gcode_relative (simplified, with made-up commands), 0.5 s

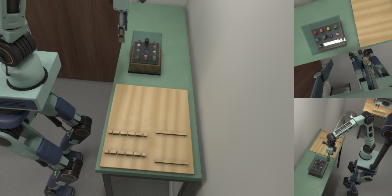R 380 226 202, 0 0 -100, -1 -100 0, 80. Camera 482 -634 779, 2 65 -76, 100 5 7

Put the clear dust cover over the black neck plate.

M2
